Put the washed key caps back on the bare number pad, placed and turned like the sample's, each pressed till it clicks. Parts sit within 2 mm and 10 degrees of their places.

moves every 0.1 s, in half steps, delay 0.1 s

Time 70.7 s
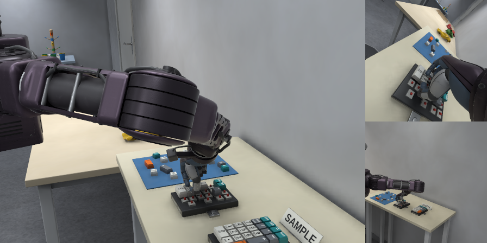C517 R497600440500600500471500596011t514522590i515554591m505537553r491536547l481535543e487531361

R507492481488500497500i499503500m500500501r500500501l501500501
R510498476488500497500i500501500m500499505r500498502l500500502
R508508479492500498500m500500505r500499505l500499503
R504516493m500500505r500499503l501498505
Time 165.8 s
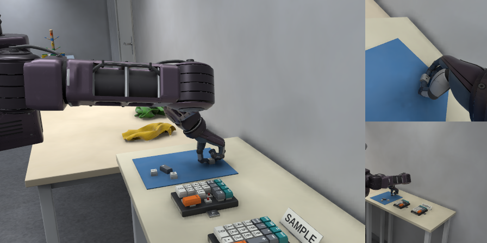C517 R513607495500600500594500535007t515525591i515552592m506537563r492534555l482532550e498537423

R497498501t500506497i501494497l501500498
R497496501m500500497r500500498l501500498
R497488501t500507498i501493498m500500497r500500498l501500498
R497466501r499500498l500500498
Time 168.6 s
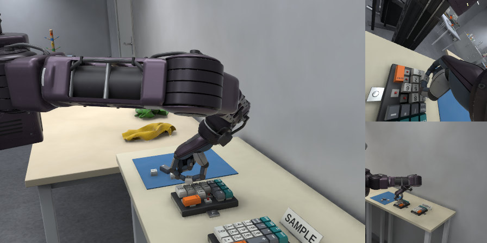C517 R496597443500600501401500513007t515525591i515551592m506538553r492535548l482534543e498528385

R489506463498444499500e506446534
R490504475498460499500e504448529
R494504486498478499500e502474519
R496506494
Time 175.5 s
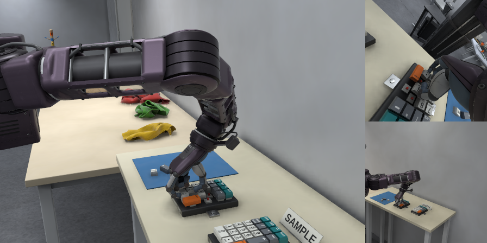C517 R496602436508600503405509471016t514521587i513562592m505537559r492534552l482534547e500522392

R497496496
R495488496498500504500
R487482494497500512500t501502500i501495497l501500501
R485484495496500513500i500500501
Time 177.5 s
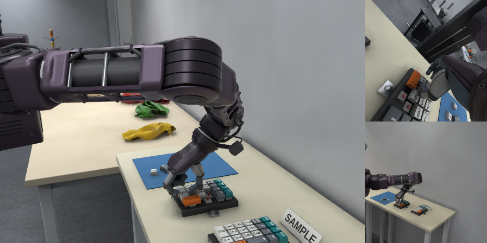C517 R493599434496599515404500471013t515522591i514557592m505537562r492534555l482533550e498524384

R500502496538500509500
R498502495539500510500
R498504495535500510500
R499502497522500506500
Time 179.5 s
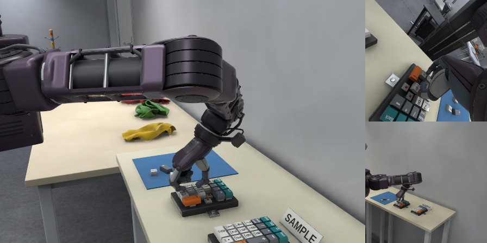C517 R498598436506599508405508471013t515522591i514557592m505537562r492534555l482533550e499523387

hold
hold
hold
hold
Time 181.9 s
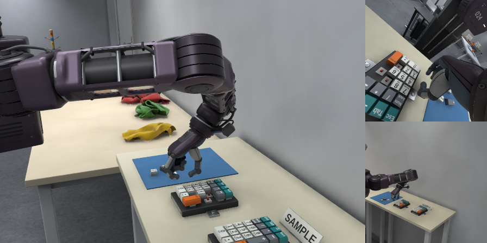C517 R493598454500600500403500475012t515523591i514557592m505537562r492534555l482533550e501524407

R469512587500508500500e491516573
R476512562
R485512535
R491508518502502501500
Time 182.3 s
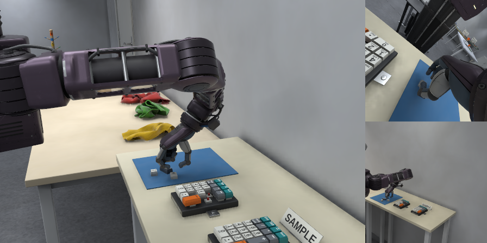C517 R487600471500600499402500480012t515523591i514557591m505537562r492534555l482533550e499527421

hold
hold
R497500501501500498500
hold
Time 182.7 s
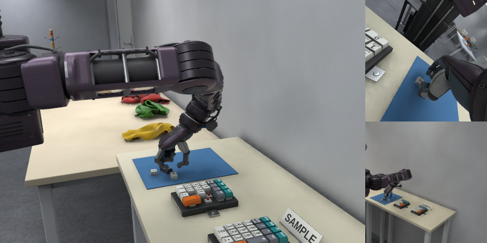C517 R486601473499600500402499481012t515523591i514557591m505537562r492534555l482533550e499528423

hold
hold
R498512499
R498524499
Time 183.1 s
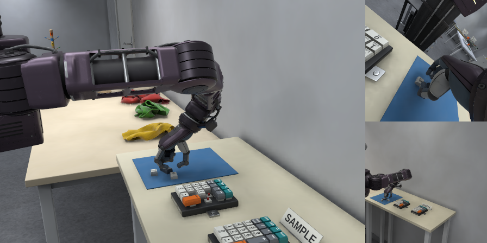C517 R486602473500600500402500481012t515523591i514557591m505537562r492534555l482533550e499528423

R497528501
R497522501
R497516501
R498510499t500505500i501495500
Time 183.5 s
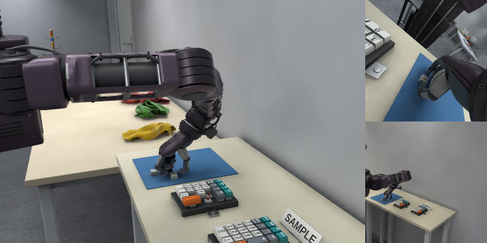C517 R486606473500600500402500481012t515523591i514557591m505537562r492534555l482533550e499531424

hold
R497500501i501495500
Rt500498500i500499500
Rt500500498i500497498l500500499
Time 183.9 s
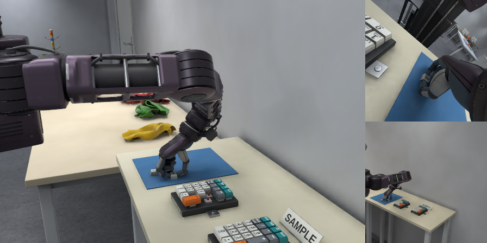C517 R486607473500600500402500481006t515526591i515553592m505537562r492534555l482533550e499532424

Rt500504497i500495497m500500497r500500497l500500498
Rt501506497i501494497l501500498
R497496501i501495498l501501498
R497490501t501506498i501494498m500500497r500500498l501501498
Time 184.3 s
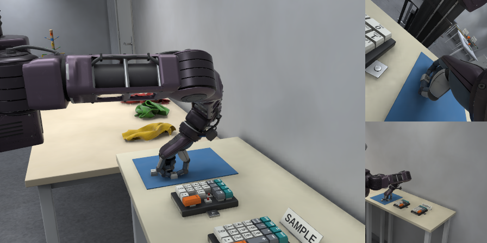C517 R486607473500600500402500481006t515525590i515552591m505537559r492534553l482533548e499532424

R497466501r500500498l500500498e502474496
R499446497500502500500t500507498m500500497r500500498l500500498e502460487
R503444484500516500500
R507458468500534500500i501493497m500500498r500500498l500500498
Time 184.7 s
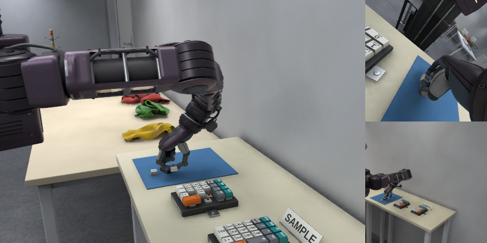C517 R486601473500600500402500482006t515526590i515552592m505537556r492534550l482533546e499528423

R516476450500556500500
R520490436500572500500m500500498r500501498l500501498
R523498425499586502500
R524500418499592502500e483508347
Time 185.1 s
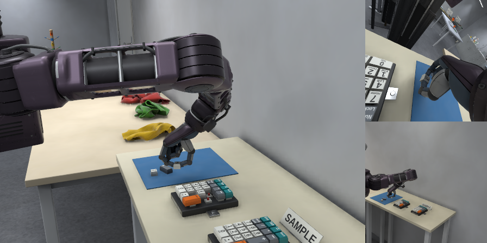C517 R490596463500600500402500521006t515526591i515552592m505537554r492535548l482534544e501524407

R525500417500596500500e467514339
R525500417500596500500m500501499r499501499e455508351
R523500422500590500500e448510370
R518502431500580500500e444514391
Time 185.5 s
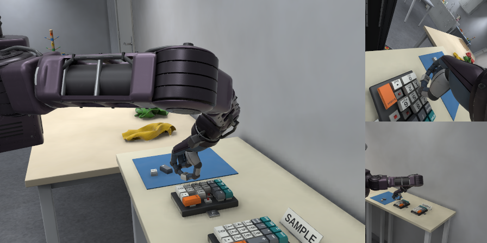C517 R495597447500600500434500575006t515526591i515552592m505538553r492536547l482535543e496525377

R516504445500564500500e448518410
R511508459500548500500e459518438
R509506478500528500500e476514466
R502506492
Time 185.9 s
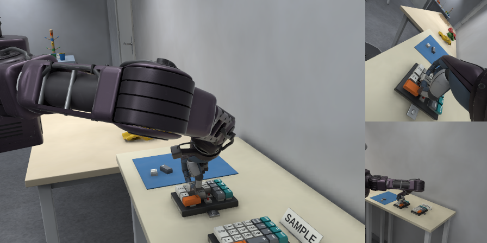C517 R498598436500600501468499595007t515526591i515552592m505538553r491536547l482535543e486528360

R499504502
hold
R499500502498500499500
hold
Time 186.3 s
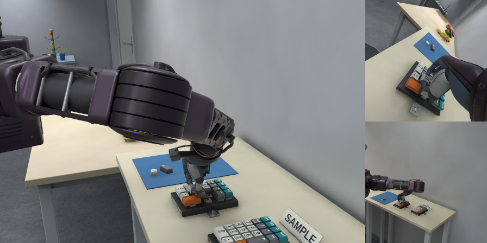C517 R499598436500600501471500596007t515526591i515552592m505538553r491536547l482535543e485529358

hold
R497500501
R497502501t501505498i501494498l500501500
R497508501500502500500i501495498
R497510501500504500500t500504498i501496498m500500501
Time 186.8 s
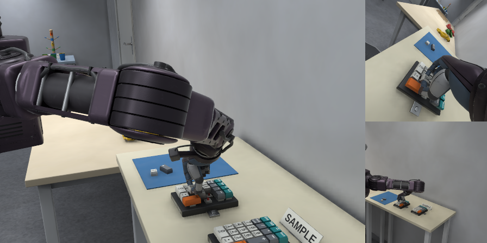C517 R498599436500600500471500596007t515526591i515552592m505538553r491536547l482535543e485529358

R497510501t500503499r500500501l500499501
R499508502m500499502
Ri500497499r500499501
Rt500502499i500499499
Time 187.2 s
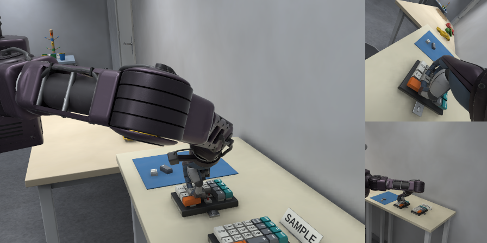C517 R498601436500600500472500596007t515525591i515551591m505537554r491536548l481534544e485529358

Rt500501500i500500501m500501499r500500499l500501499
Rt500498500i500502500
Rt500496500i500504500
hold
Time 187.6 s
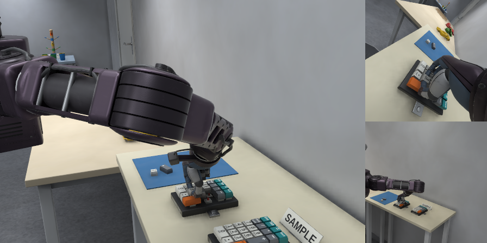C517 R499601436500600500472500596009t515524591i515552591m505538554r491535547l481535543e485529359

hold
R497498501498500499500i499502501
R498490499496500500500
R501486494492500498500i499502501
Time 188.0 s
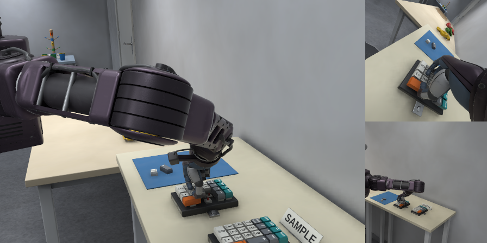C517 R498600436500600499473501596013t515522590i515555591m505538553r491535547l481535543e485529359

R507488486490500497500t500501500m500499502r500500501l500500501
R510496480490500497500m500499504l501498504
R511502478492500498500m500500505r500499505l501499503
R507508486495500497500m500500505r500499503l501499504
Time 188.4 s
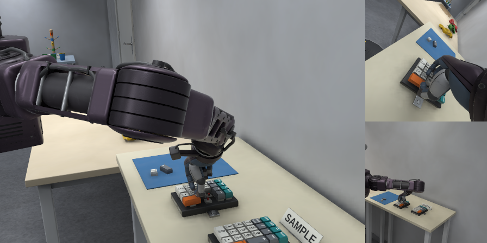C517 R500599433502600494473507596012t515522590i514556592m505537556r491535548l481534545e485528358

R501516494m500500504
R498518499m500499503r500500502
R498518499l500500501
R499518497l500500501
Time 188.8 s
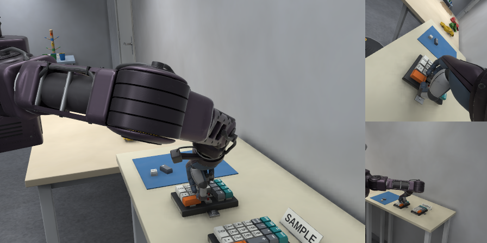C517 R501601431503600493473508596011t515522590i515555590m505537561r491534552l482534548e484529358

R497516496r500500502
R497516496i499502503
Ri499503504
Ri499503505
R497512496t499494500i498511505r500499501l500499501
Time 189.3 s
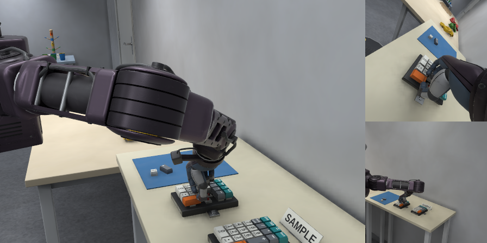C517 R501601432503600493473507596011t515523590i515555589m505536562r492534554l482534549e485529358

R497502496499500502500t498492500i497516505m500500501
R496490500502498501500t498492500i497518504
R490482520505494503500t499495500i497518504l501500500
R483482545508490502500i498514502
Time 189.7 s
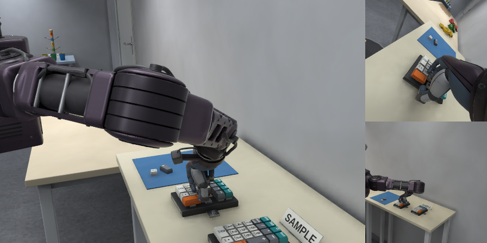C517 R501600431502600495472506596025t513514590i513568593m505536562r492533555l482533550e484529357

R474488572507486504500i500500499
R467496591506484501500i501493498e544492566
R460498605504480502500i501491498e553490588
R455500614502478501500e552488603
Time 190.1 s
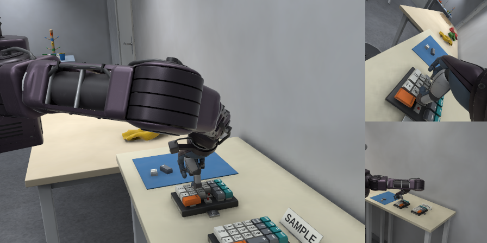C517 R496598445501600499463501593028t513513590i513570592m505536563r492533555l482533550e489528364

R455500618502476501500e548494617
R456502617500476500500i500499500e539498621
R457504610502478501500e528504616
R461508599501480498500
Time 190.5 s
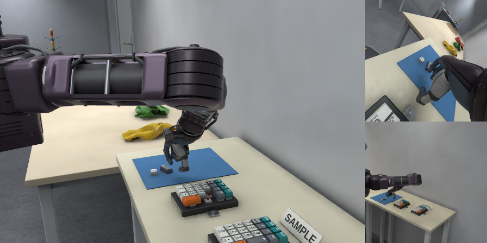C517 R487598468500600499449501586026t513513590i513566591m505536563r492533555l482533550e499527386

R468510580503484499500
R476512559500488500500
R484512537
R489508522501496498500
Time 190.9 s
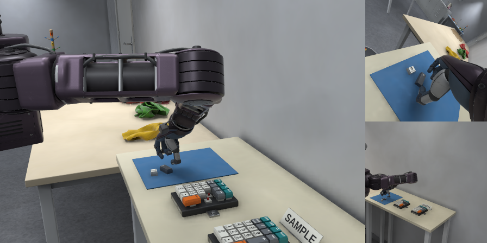C517 R482600482500600499440500580026t513513590i513566591m505536563r492533555l482533550e501529404

R494506508
R496502503
hold
hold
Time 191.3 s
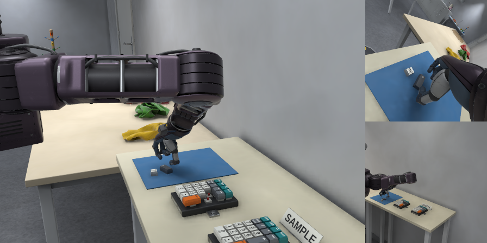C517 R481601484500600500439500580026t513513590i513566591m505536563r492533555l482533550e501530407

hold
R497512501
R497524501
R497530501
R497524501
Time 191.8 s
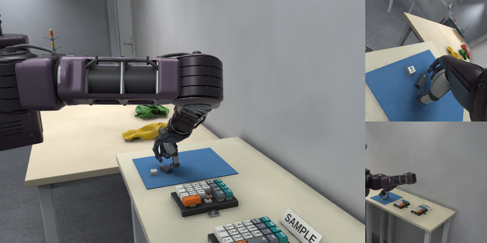C517 R481604484500600500440500580026t513513590i513566591m505536563r492533555l482533550e501532407

R497516501
R497510501t501505500i501495500
hold
Ri501495500
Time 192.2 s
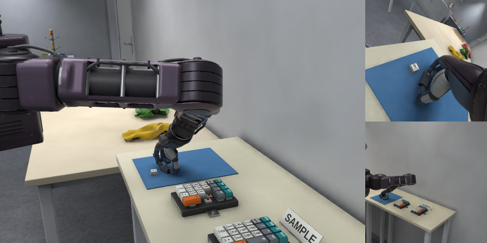C517 R481607484500600500439500580022t513515590i514563592m505536563r492533555l482533550e501534408

Rt500498500i500499500
Rt500501500i500497499m500500499r500500499
Rt500504499i501494498m500500497r500500498l500500498
Rt500506499r500500497
R498496499t500506498i501493498m500500497l501500498
R497488501t501508498i501493498m500500497r500500498l501500498
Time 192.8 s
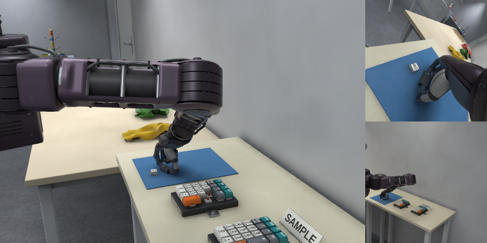C517 R481607484501600500439500580020t513516591i514561591m505536560r492533553l482533548e501534408

R497466501r500500498e502476496
R498446499500504500500m500500497r500500498l500500498e503462490
R506446483500518500500t500507498i501492498r500500498l500500498
R515458465499536502500
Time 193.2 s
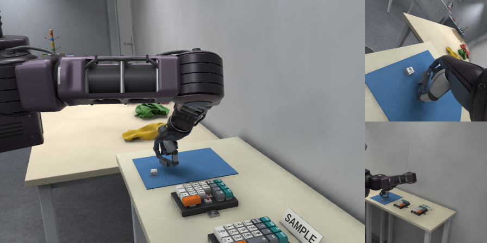C517 R482600484501600500441500581020t514516591i514561591m505536556r492533551l482533546e501530407

R526478446500558500500m500500498r500501498l500501498
R532492431500574500500e488472410
R534498421500584500500e481518384
R538500414499592502500m500501499r500501499l500501499e472558371
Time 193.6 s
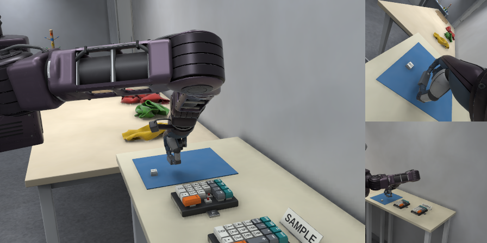C517 R487597473500600500477500597020t514516591i514561592m505536554r492534549l482534544e500522395

R547498409500602500500
R549498404501608498500
R549498404501610498500
R548500406500608500500m500501499r499501499e464514438
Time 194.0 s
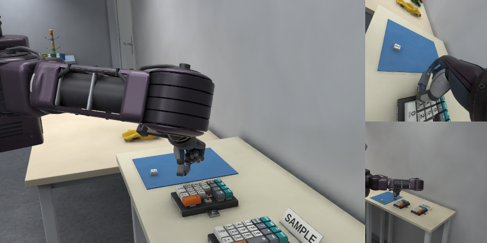C517 R496596454500600500542500591020t514516591i514561592m505537553r492535548l482535543e493532371

R545502413498600499500e474508458
R540504422498590499500e483500472
R533506436498572499500e488502483
R525506452498556499500e495498488
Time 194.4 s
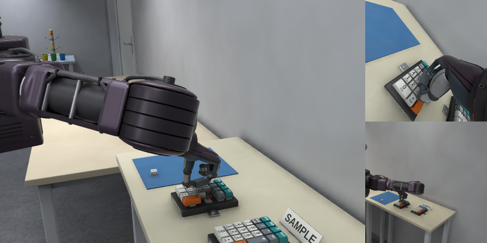C517 R504597438500600500588500548021t514516591i514561592m505538552r491536547l482535543e487534361

R514508471498532499500e497502496
R505508489498514499500
hold
hold
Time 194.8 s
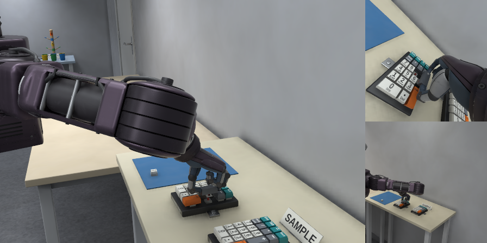C517 R507598432500600500596500529021t514516591i514561592m505538552r491536547l482535543e486534360

hold
R497506501500500500500
R497510501500502500500t500505498i500494498
R497512501t500504499
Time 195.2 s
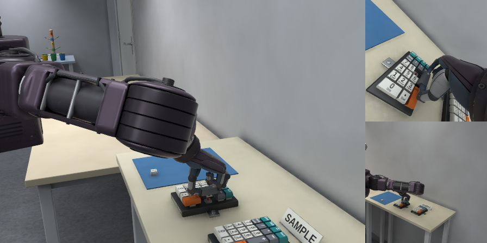C517 R507599432500600500596500529021t514516591i514561592m505538552r491536547l482535543e487534361

R497510501i500495499m500499501
Rt500503499m500499502r500500501l500500501
Rt500502499i500497499
Rt500501500i500499500m500501500
Rt500499500i500501500m500501498r500500499l500500499
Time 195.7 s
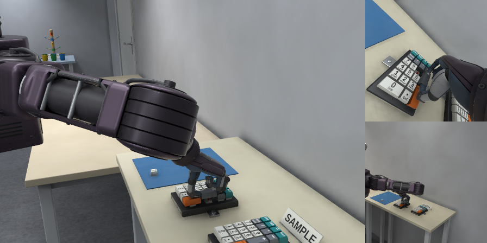C517 R507600432500600500596500528020t514516591i514561592m505537554r491535548l481535544e487535361

Rt500496500i500503500
R499502502t498496500i499504500m500500499
hold
Rt498497501i499503501
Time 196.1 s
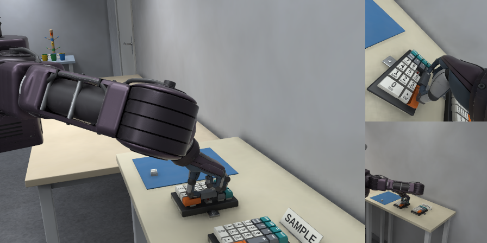C517 R507601432500600500596500528024t513514590i514563591m505538552r491535547l481535543e487535361

Ri499503501
Rt500497500
R498496499498500504500i499503501
R494488499499500506500t502498500
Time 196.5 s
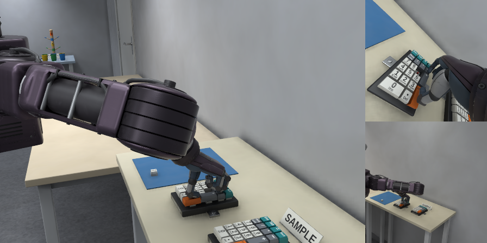C517 R507600433500600500596500528027t512512591i513565591m505538552r491535547l481535543e487535361

R485488495498500508500t502500500
R473492491497500510500t501501500m500499503r500500502l501499503
R469498490497500510500t500502500i500499499m500498506r500499503
R475504492496500507500m500498506r500499506l501499505
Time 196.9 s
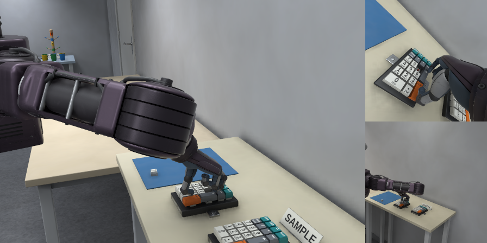C517 R503599431494600499596506528028t513511591i513567592m505537554r491535548l482534544e486534360

R485512495m500500506
R492518498m500500504r500500504
R497518501l500500501
R497520501l500500501
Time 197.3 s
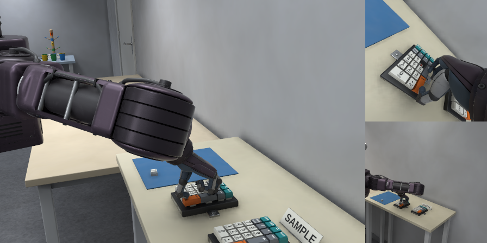C517 R501600430493600498596508528026t513513591i513565590m505536561r491534554l482533548e486535359

Ri500501503
hold
Rl500500501
Ri499502505
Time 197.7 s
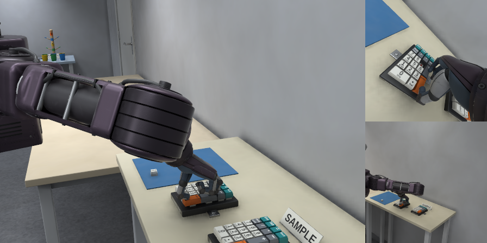C517 R501601430494600498596507528026t513513591i514565589m505536561r491534554l482533549e486535359

Rr500499501
R496508500t501505500i501491504m500500501
R496496500499500502500i501494503
R488488510501500498500i500496502
R478482527502502492500i500496501
